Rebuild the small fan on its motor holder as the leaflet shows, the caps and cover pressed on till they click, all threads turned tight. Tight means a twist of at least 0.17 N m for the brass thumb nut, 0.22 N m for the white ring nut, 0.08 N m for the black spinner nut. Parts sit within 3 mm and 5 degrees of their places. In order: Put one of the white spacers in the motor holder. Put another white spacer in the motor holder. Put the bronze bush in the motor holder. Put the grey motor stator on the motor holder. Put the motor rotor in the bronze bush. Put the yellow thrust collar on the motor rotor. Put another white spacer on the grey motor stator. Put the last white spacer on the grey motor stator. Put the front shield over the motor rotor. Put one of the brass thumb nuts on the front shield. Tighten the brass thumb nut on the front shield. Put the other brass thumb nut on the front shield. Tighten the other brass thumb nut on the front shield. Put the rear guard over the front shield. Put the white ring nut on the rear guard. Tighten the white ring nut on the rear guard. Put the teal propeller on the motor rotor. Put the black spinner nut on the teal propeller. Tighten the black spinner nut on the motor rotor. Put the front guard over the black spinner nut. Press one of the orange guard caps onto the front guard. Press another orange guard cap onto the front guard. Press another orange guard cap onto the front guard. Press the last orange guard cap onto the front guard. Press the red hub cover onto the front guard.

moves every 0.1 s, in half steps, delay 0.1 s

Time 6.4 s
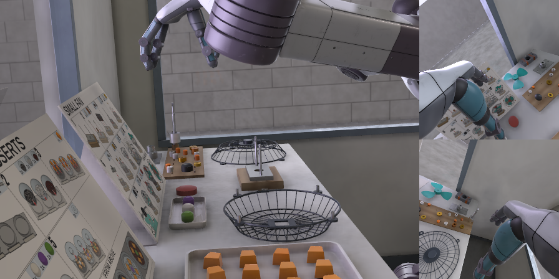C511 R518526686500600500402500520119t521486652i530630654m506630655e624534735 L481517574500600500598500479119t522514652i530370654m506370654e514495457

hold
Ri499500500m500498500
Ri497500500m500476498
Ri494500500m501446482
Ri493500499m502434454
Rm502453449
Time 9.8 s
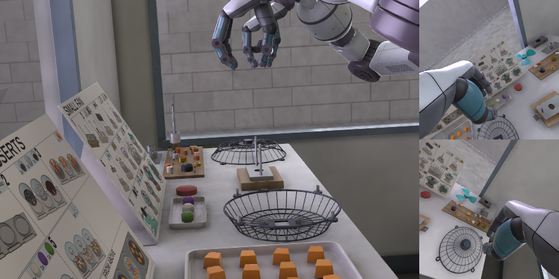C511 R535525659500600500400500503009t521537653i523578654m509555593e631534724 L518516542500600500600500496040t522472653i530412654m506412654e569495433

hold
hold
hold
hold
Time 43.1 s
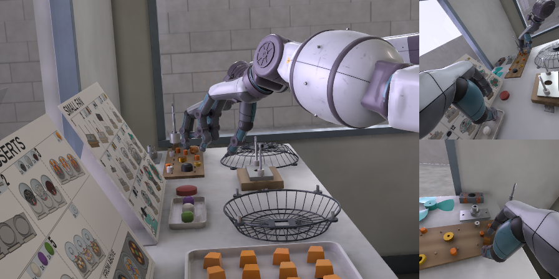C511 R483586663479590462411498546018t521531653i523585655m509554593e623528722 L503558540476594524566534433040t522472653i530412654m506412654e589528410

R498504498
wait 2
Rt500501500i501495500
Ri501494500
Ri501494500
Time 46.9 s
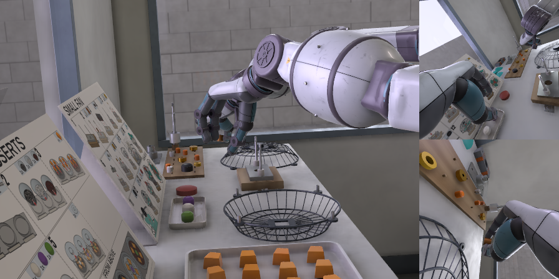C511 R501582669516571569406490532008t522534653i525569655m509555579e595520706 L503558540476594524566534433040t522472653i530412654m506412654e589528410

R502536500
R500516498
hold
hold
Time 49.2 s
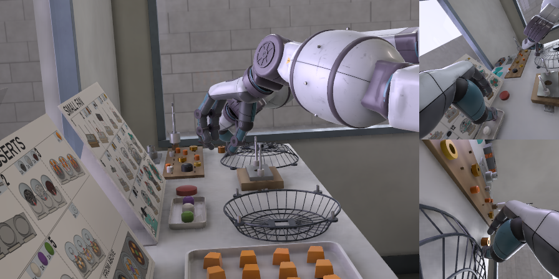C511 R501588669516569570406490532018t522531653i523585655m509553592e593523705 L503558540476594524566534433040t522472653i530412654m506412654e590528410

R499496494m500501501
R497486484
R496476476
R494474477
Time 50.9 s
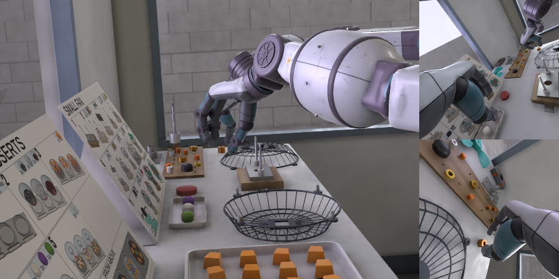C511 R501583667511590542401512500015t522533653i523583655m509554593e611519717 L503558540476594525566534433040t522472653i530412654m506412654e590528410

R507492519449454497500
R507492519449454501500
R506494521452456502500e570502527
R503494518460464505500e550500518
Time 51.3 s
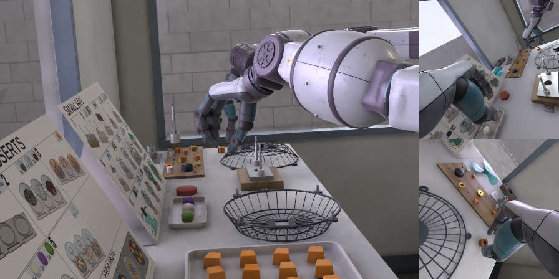C511 R503582669504599514407508465015t522533653i523583655m509554593e626520723 L503558540476594524566534433040t522472653i530412654m506412654e590528410

R502496514470474505500
R501498506482486503500
R501500504492494501500
R500500500
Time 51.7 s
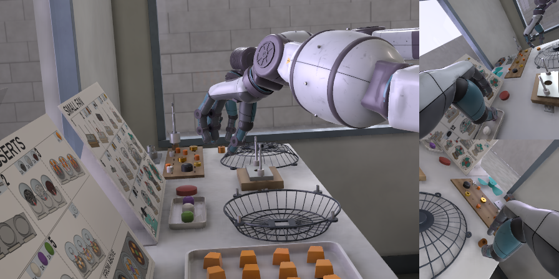C511 R503581670500600501411501454015t522533653i523583655m509554593e630520725 L503558540476594524566534433040t522472653i530412654m506412654e589528410

hold
hold
R500514498
R500526498
R500532498
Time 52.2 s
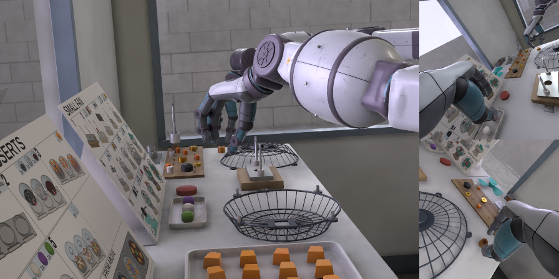C511 R503583670500600500412500453015t522533653i523583655m509554593e630521725 L503558540476594524566534433040t522472653i530412654m506412654e589528410

R500526500
R500516500
R500506500
hold
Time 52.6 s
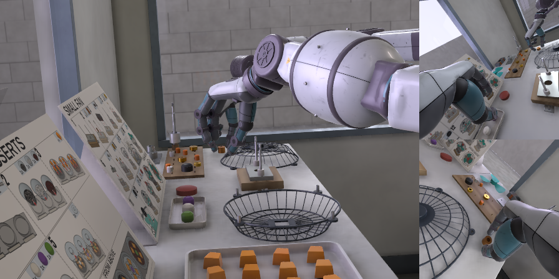C511 R503587670500600500411500453015t522533653i523583655m509554593e630522725 L503558540476594524566534433040t522472653i530412654m506412654e589528410

hold
Rt499503500i500495500
Rt500505500i501493500
Rt500505500
Rt500502500
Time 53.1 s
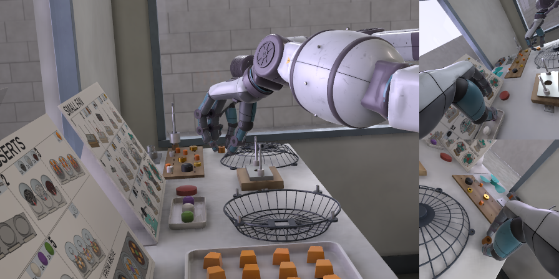C511 R503587669500600500411500453009t522536653i524578655m509554593e630522725 L503558540476594524566534433040t522472653i530412654m506412654e589528410

Rt500504499i500495499m500500499
Rt500507498i501491498m500500496
Rt500509498i501490497
Rt500507498i501492497m500500496
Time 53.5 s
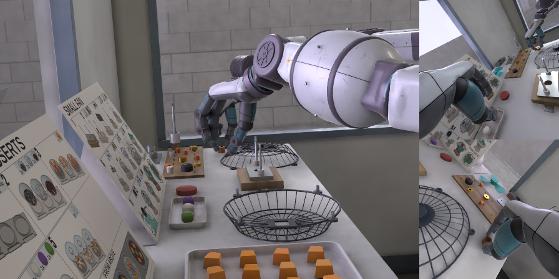C511 R503587669500600500411500453006t521539653i524575655m509554589e630522725 L503558540476594524566534433040t522472653i530412654m506412654e589528410

R500492500i501493498m500500496
R500480500t501506499i501495499m500500496
R500464500t501508498i501493498m500500496
R500454500i501492498m500500496
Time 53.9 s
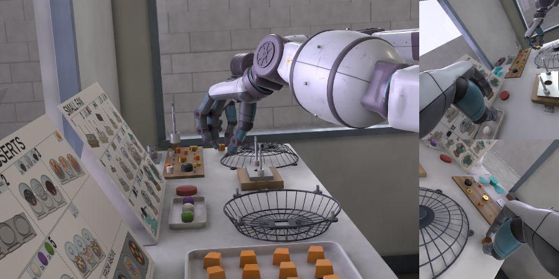C511 R502583669500600500411500453006t521539653i524575655m509554585e630521725 L503558540476594524566534433040t522472653i530412654m506412654e589528410

R500460500t501506498i501493498m500500496
R500478500t501505499i501495499m500501497
Rt501504499m500501499
R500500500m500500501
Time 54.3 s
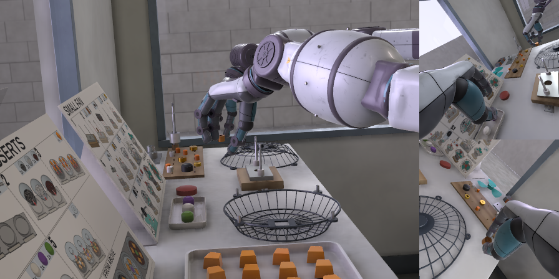C511 R503578669500600500411500453006t521538653i524575655m509555581e630521725 L503558540476594524566534433040t522472653i530412654m506412654e589528410

Rm500500502
R501496496t501503500i500496499m500500502
R505482483i500497499m500500503
R508468464
R515462433t501503499i500498499m500499503e491484497
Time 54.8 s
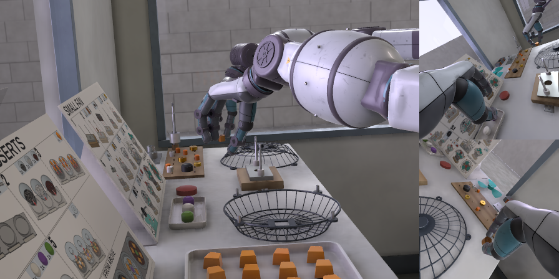C511 R503576668500600500411500454007t521538654i524575655m509555584e630520725 L503558541476594524566534433040t522472653i530412654m506412654e589528410

R522464407m500500503
R526466392t500502500m500500503
R526468392500500502500t500503499i500496499
R526468394t501507498i501493498m500500499e472488491
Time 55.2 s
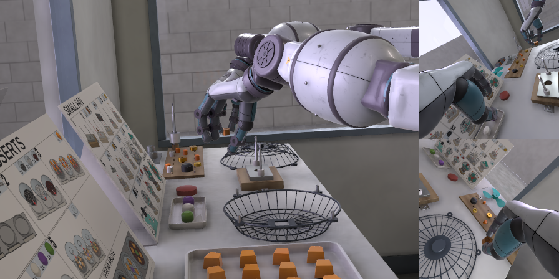C511 R507570652500600500411500453007t522538653i524576655m509555587e627518724 L503558540476594524566534433040t522472653i530412654m506412654e590528410

R526466392m500500496e463484486
R526464392498500500500t501507498i501493498e456488483
R526466392t501509498i502491498m500500496e454488482
R526470394m500500496e450488478
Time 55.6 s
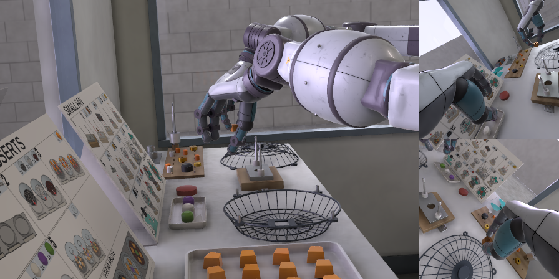C511 R512563631499600500411499454006t522539653i524575655m509555584e620516721 L503558541476594524566534433040t522472653i530412654m506412654e589528410

R524464392498498500500i501490497e445482473
R526468392t501508498i501491497m500501497e437482466
R526468392t500506499i500493498e435480463
R526472392500500500500t501505499i501495499e432480459
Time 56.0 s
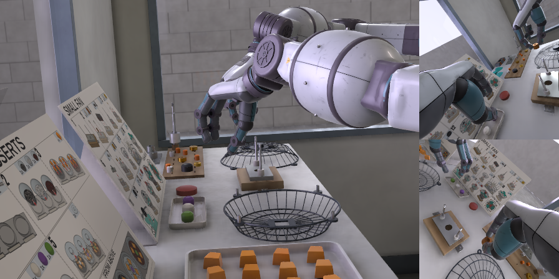C511 R519556607499600500412499453006t522539653i524574655m509555580e606512714 L503558541476594524566534433040t522472653i530412654m506412654e589528410

R524478394498500502500m500500501e433480455
R523506409t501504499i501496499m500499502e440494456
R520538428t500503499i500497499m500499504
R511564456m500499504
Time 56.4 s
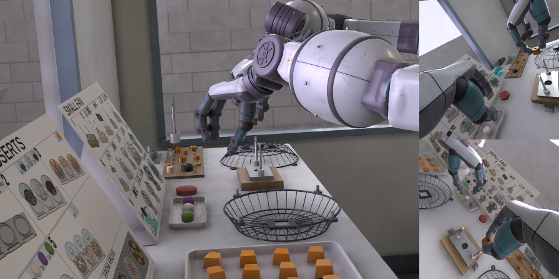C511 R524554587498600499412498453006t522538653i524575655m509555581e594510705 L503558540476594524566534433040t522472653i530412654m506412654e590528410

R504574479t500502499i500498499m500500504
R501578494t500504499i500497499m500500504
R502574500t501506499i501494499m500500501e500532500
R500568500t501509498i501491498m500500498e500526498
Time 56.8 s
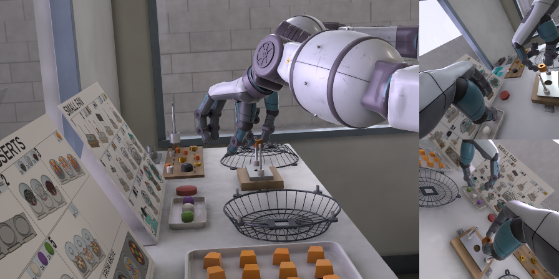C511 R525569583498600499412498453006t522538653i524575655m509554586e592518704 L503558541476594524566534433040t522472653i530412654m506412654e589528410

R500558502t501509498i502490497m500500496
R500536500t500507499i501492498m500500496
Rt501505499i501494498
Ri500496499m500501499
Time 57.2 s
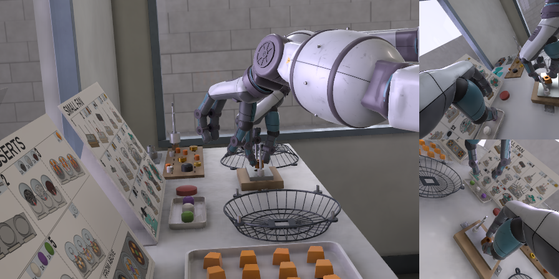C511 R525579583498600499412498453006t521538653i524574655m509554582e592521704 L503558540476594524566534433040t522472653i530412654m506412654e590528410

Rt501504499i501497499m500500501
Rt500503499i500498499m500500503
R498502500502500500500t500502499m500500504
R496504501503500495500t500502500m499500504
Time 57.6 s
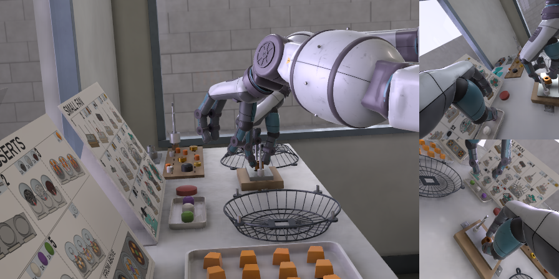C511 R525578583498600499412498453006t522538653i524575655m509555583e592521704 L503558540476594524566534433040t522472653i530412654m506412654e590528410

R496506501t501505499i501495499
R498508500t501509498i501491498m500500499
R500508500t501510498m500500496
Rt501508498i501492498
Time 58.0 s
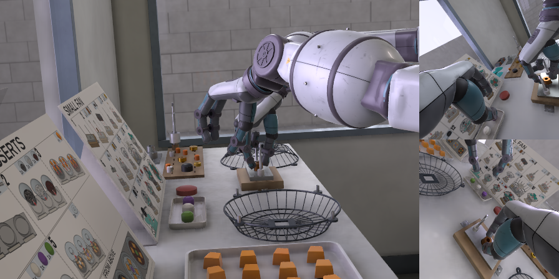C511 R524580583500600500412500453006t522538653i524575655m508555586e591521703 L503558540476594524566534433040t522472653i530412654m506412654e589528410

Rt500506498i501494498m500500496
Rt500504499i501495499m500501498
Rt500503499i500496499m500500501
Rt500502500i500498500
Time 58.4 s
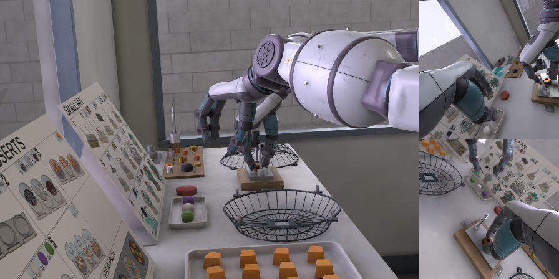C511 R524580583500600500412500453006t521538653i524575655m509555581e591521703 L503558540476594524566534433040t522472653i530412654m506412654e590528410

Rt500501500i500499500m500500501
Rt500500499i500500499m500500499
Rt500500499
Rt500499500i500501500
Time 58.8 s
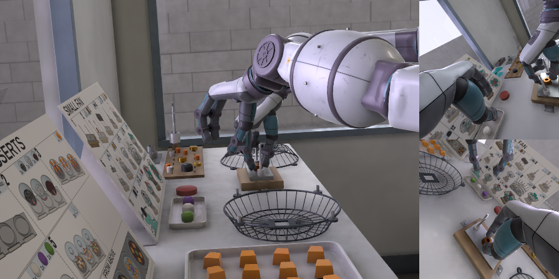C511 R524580583500600500412500453008t521537653i524576655m509555582e591521703 L503558540476594524566534433040t522472653i530412654m506412654e590528410

Rt500499500i500501500
Rt500497500i499503500
Rt500495500i499507500m500500503
Rt500496500
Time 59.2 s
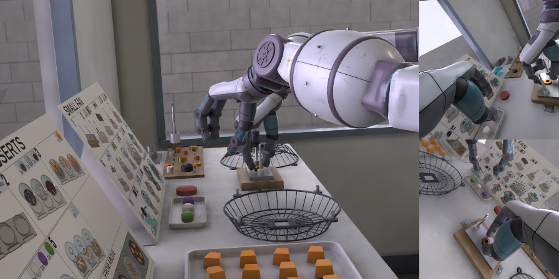C511 R524580583500600500412500453011t521535653i523578655m509555581e591521703 L503558540476594524566534433040t522472653i530412654m506412654e590528410

Rt500499500m500497506
Rm500497506
hold
Rm500500503
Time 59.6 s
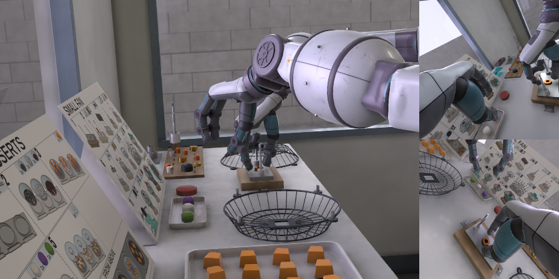C511 R524580583500600500412500453014t521533653i523584655m509552589e591521703 L503558540476594524566534433040t522472653i530412654m506412654e590528410

Rm500501502
hold
Rm500501502
R500492500m500501502
R500478500m500501501
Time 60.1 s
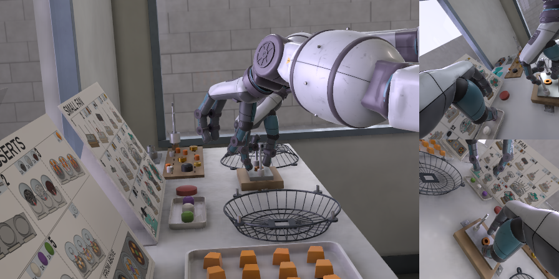C511 R524580583500600500412500453015t521533653i523584655m509553591e591521703 L503558540476594524566534433040t522472653i530412654m506412654e590528410

R500474500m500502501
R500484500
hold
hold
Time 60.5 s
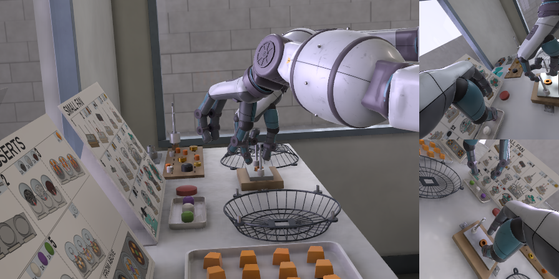C511 R524576583500600500412500453016t521533653i523584655m509555593e591520703 L503558540476594524566534433040t522472653i530412654m506412654e590528410

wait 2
Rt500498501i500502500m500500501
Rt500489502i500513502m499500513
Rt500473502i504529502m497518541
Rt501465500i509538499m496552556
Rt501466497m501566543
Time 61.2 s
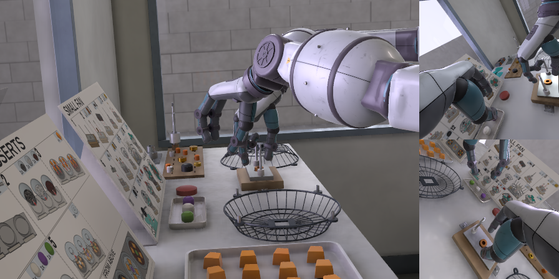C511 R524576583500600500412500453049t521515655i525606658m507562623e591520703 L503558540476594524566534433040t522472653i530412654m506412654e590528410

Rt500478497i507517497m503554519
Rm504529502
Rm501512500
hold
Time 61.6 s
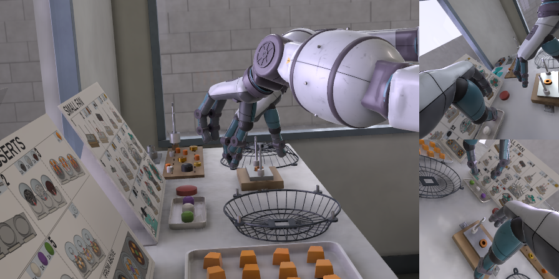C511 R524576583500600500412500453119t521486652i533628654m509627654e591520703 L503558540476594524566534433040t522472653i530412654m506412654e590528410

Rm500502500
hold
hold
hold
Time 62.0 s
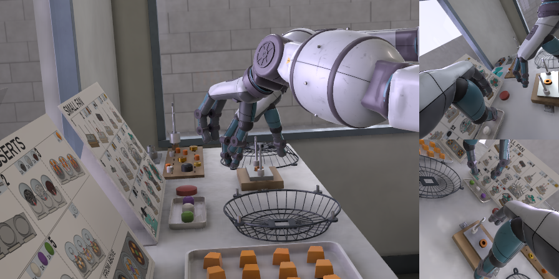C511 R524576583500600500412500453119t521487652i533627654m509630654e591520703 L503558540476594524566534433040t522472653i530412654m506412654e590528410

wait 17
R498470502t500507502i500499500m500498500
R493440505t500511502i500496500m500495500e500466498
R475418519500504502500t500513501i500493500m500492500e502458500
R453422533500508502500t500512500i501494499m500490500e505464503
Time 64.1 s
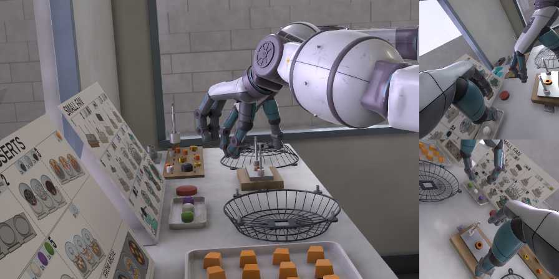C511 R522567584499600500411500454105t521497654i533621656m509625654e591515704 L503558540476594524566534433040t522472653i530412654m506412654e589528410

R432438550500512502500t500510500m500489500e507476505
R417454561500514502500t500510500i500495499m500489500e507480505
R412462566501514504500t500510500i500493499m500489500e505488503
R412462564501514506500t500505500i500490500m500489500e502488502
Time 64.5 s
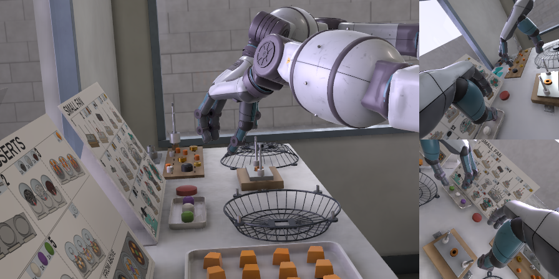C511 R507556595498600501408498462081t521510653i534612655m509611654e592511704 L503558540476594524566534433040t522472653i530412654m506412654e589528410

R412464564501514506500t500503500i500490500m500490500e500490500
R412464564499514506500t500502500i500495500m500495500e497488496
R412466566499514506500i500496500m500497500
R412464566501516506500t500499500i500499500m500499500
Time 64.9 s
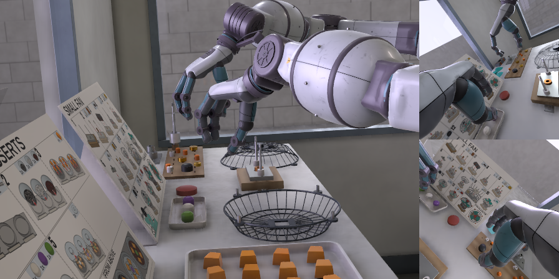C511 R489549608495600500404495471069t521513653i534603655m509602654e591509703 L503558540476594524566534433040t522472653i530412654m506412654e590528410

R412464564501516506500t500503500i500497500m500497500
R411464562501514506500t500502500m500499500e481488483
R412464564499514506500i500499500m500499500e480482481
R412462564499514506500
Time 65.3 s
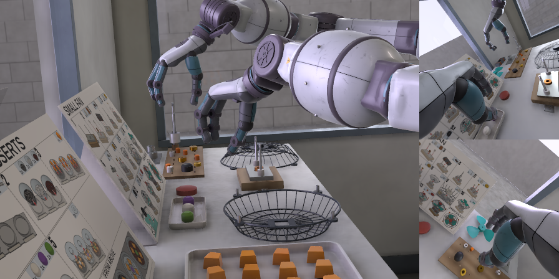C511 R471542621493600501402493481065t521515653i534601655m509600654e588507700 L503558540476594524566534433040t522472653i530412654m506412654e590528410

R412462564499516506500
R412466564501516506500
R411466562501514506500
R412464564501514506500e470482465
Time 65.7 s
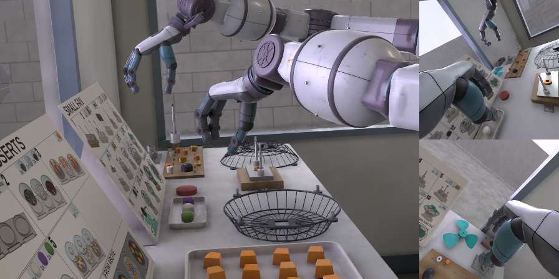C511 R455535632490600501401490490065t521515653i534601655m509600654e583505696 L503558540476594524566534433040t522472653i530412654m506412654e590528410

R412464564499514506500
R412464564499516508500
R413472562501516508500
R415482559501514508500
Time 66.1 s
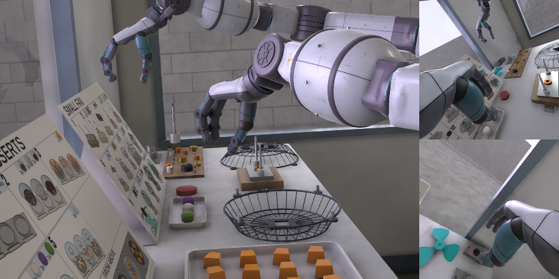C511 R435527646487599501401487501065t521515653i534601655m509600654e574502684 L503558540476594524566534433040t522472653i530412654m506412654e590528410

R427514549501512506500
R446548538501508504500e474514468
R469572522501506504500
R486578511
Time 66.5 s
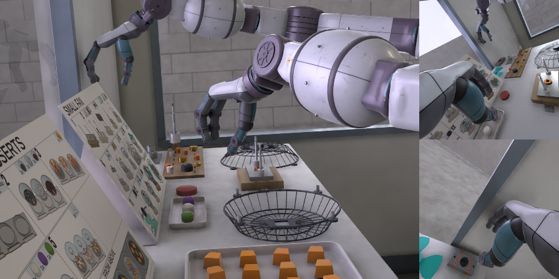C511 R424532654486599501401486506065t521515653i534601655m509600654e568503677 L503558540476594524566534433040t522472653i530412654m506412654e590528410

R496580503
R500578500
R502580498
R500578498e506530509
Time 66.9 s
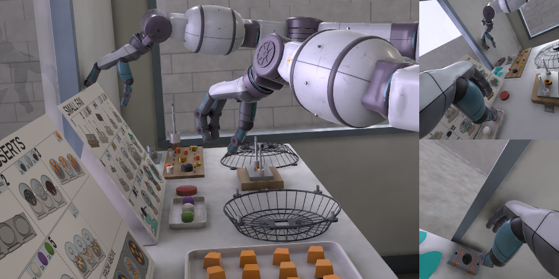C511 R423548655484599501402484508065t521515653i534601655m509600654e569510679 L503558541476594524566534433040t522472653i530412654m506412654e589528410

R500580500
R500576502
R502578500
R500576500
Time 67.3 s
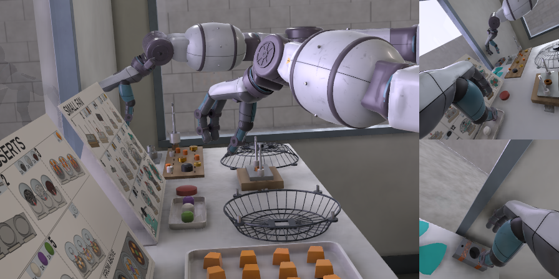C511 R423565655484599501402484508065t521515653i534601655m509600654e569519680 L503558540476594524566534433040t522472653i530412654m506412654e589528410

R500572500e502528500
R500558500
R500534500
hold
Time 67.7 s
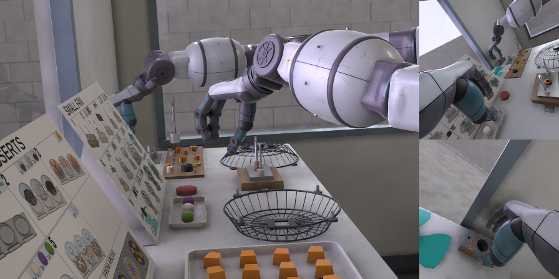C511 R423577655484599501402484508065t521515653i534601655m509600654e569524680 L503558540476594524566534433040t522472653i530412654m506412654e589528410

hold
hold
R500514500
R500528500
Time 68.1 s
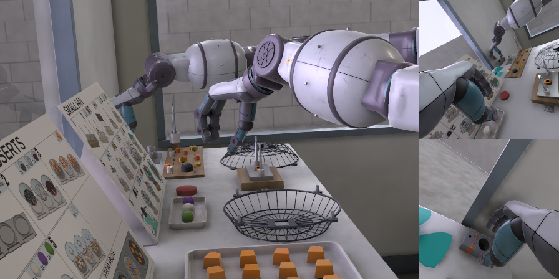C511 R423578655484599501402484508065t521515653i534601655m509600654e569524680 L503558540476594524566534433040t522472653i530412654m506412654e589528410

R500536500
R500530500
R500526500
R500524500
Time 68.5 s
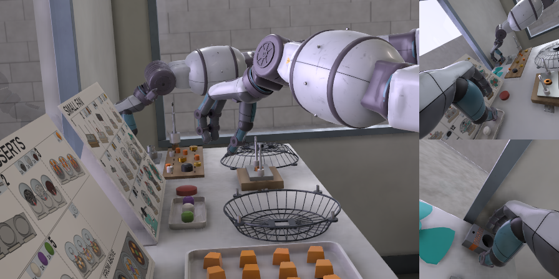C511 R423584654484599501402484508065t521515653i534601655m509600654e569527680 L503558540476594524566534433040t522472653i530412654m506412654e589528410

R500516500
hold
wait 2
Rt500503500i500497500m500497500
Rt500504500i500495500m500495500
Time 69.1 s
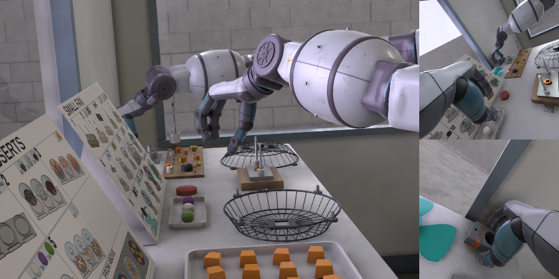C511 R423586654484599501402484508065t521515653i534601655m509600654e569529679 L503558540476594524566534433040t522472653i530412654m506412654e590528410

Rt500504500i500495500m500495500
Rt500504500i500495500m500499500
Rt500504500i500499500m500501500
Rt500504500
